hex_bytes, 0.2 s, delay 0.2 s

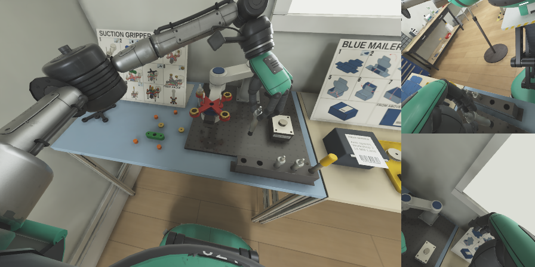R 289 -16 289, 1 100 0, 19 0 98, 96, tips 15 -12 123, 21 106 124, 4 106 125, -13 107 122, -28 104 102. L 146 280 280, 1 100 0, -62 1 78, 14, tips 15 -30 125, 25 -58 126, 6 -59 125, -10 -41 57, -22 -42 51. Base. Head 11 45. Camera 482, -2 80 60, 100 3 0

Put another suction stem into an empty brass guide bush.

80080080080080080000080080080080080080080080080080080080080080080074A9D86E87FC7FD6E2FF58007F380080380C7FA800800800800800800800800800800800800800800
